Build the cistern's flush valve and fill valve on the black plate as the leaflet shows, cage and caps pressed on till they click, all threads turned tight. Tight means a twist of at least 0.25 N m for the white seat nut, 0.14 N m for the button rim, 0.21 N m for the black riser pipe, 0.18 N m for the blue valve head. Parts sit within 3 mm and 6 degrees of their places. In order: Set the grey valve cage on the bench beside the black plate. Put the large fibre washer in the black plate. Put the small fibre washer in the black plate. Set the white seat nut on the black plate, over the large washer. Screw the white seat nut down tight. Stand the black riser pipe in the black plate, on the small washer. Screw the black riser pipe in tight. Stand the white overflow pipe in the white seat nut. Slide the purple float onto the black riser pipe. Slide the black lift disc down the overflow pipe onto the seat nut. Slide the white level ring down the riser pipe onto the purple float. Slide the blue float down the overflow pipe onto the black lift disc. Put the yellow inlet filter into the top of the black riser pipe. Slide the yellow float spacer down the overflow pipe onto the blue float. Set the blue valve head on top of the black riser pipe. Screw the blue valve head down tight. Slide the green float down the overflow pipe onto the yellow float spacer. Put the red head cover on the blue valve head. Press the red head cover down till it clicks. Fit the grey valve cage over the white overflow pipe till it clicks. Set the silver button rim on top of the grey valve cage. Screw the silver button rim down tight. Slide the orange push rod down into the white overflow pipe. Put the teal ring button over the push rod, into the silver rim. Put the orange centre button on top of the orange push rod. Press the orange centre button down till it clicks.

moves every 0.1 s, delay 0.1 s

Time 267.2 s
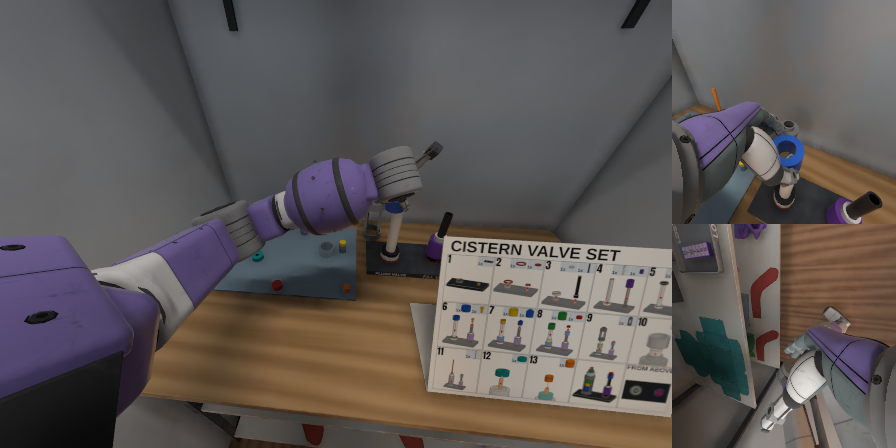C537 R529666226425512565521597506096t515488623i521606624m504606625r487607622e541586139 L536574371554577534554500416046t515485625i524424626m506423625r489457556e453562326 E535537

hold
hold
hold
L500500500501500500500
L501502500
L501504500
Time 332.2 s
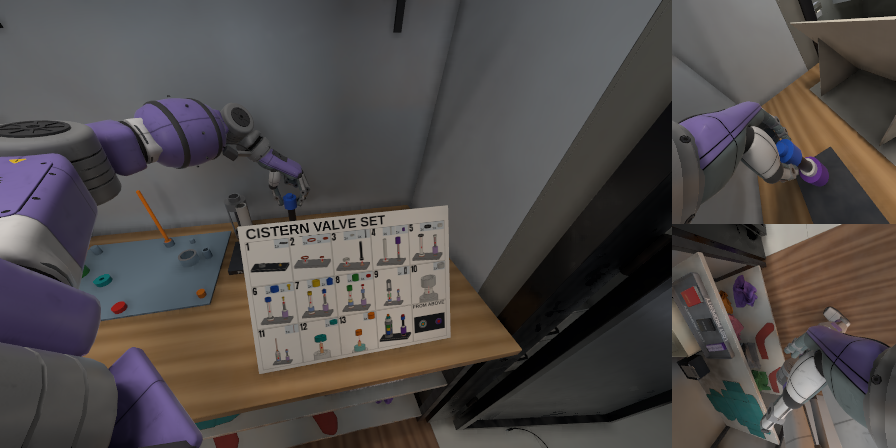C537 R529666226425512565521598506096t515488623i521606624m504606625r487607622e541586139 L467581383499600499403499477034t516479625i524430626m506431626r490457555e411529316 E535537

L501500499500454500500t499502500m500496500r500503507
L501500500500456499500r500502506
L500500500500455499500t500499500r500500505
L499500501500454500500i500501500
L499500501500451500500e511491510
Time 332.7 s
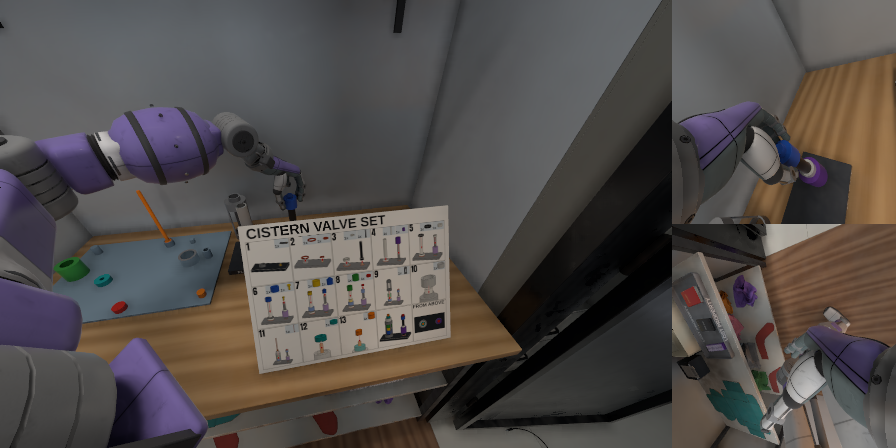C537 R529666226425512565521597506096t515488623i521606624m504606625r487607622e541586139 L468581382500600499449499414042t515482625i524425626m506425626r490460564e402531309 E535537

L500500501500448500500r500500501
Re500499500 L500500501500448500500e528484521
L500502500500447501500
L499499500500447501500
Re500500499 L499500500500447501500e544488523
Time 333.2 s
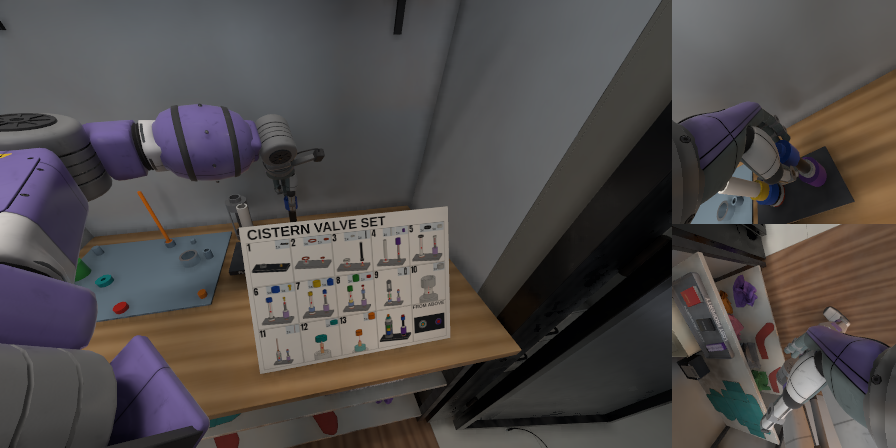C537 R529667226425512565521598506096t515488623i521606624m504606625r487607622e542586140 L468582383501600500536499407041t515481625i524426626m506425626r490460566e413526317 E535537

L500501500499446501500
L500500499499446500500
L500500498499447500500e545498515
L500500499499447501500
L501499500500451501500
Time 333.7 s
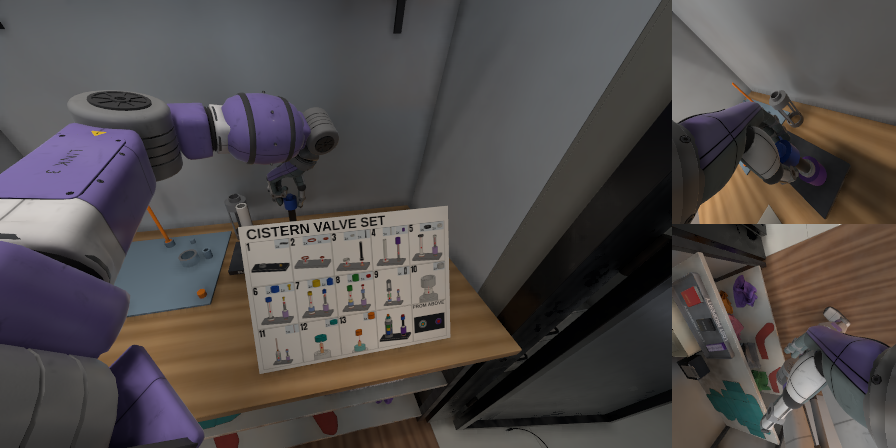C537 R529666226425512565521597506096t515488623i521606624m504606625r487607622e541586139 L467582383501600500597499475041t515481625i524426626m506425626r490460566e435522327 E535537

L501500499500471500500
L500501499500489500500
hold
L500500500
Lt500496500i500505500m500504500
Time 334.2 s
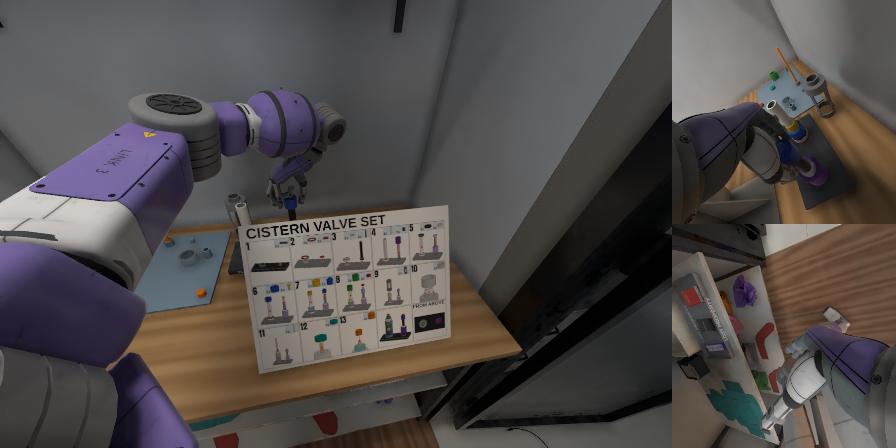C537 R529666226425512565521597506096t515488623i521606624m504606625r487607622e542586139 L467581382500600501598499521041t515481625i524426626m506425626r490460566e446524330 E535537

L500500500500501500500t500494500i500507500m500506500
Li500507500
L499499500500502500500t500495500i500507500m500506500
Lt499500500i500502500m500506500
L500499500500502500500t500498499i499504499m500501499
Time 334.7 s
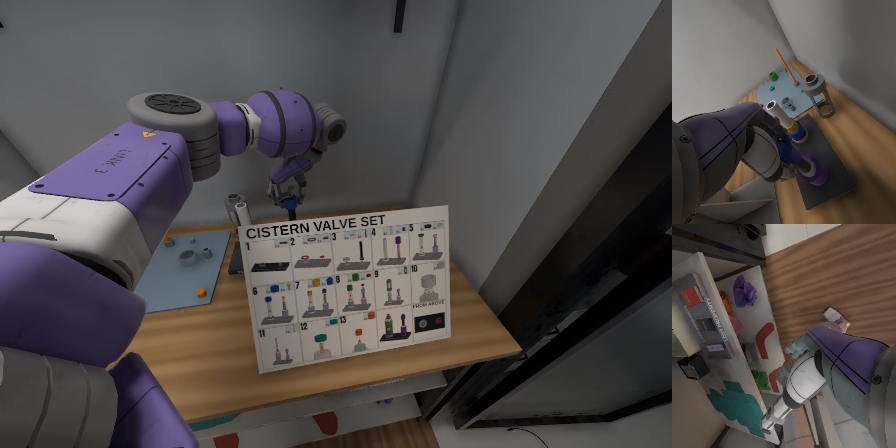C537 R529666226425512565521597506096t515488623i521606624m504606625r487607622e541586139 L467581382500600501598499519031t515478625i524432626m506431626r490460566e446524330 E535537

Lt501486496i499508497m500505497r500500499
L500500500500501500500t502474493i498513496m499509496r500500497
L500500500500506500500t503469490i498517495m499513495
L500499501500524500500r500500497
L499499501500541500500r500500497e467493492
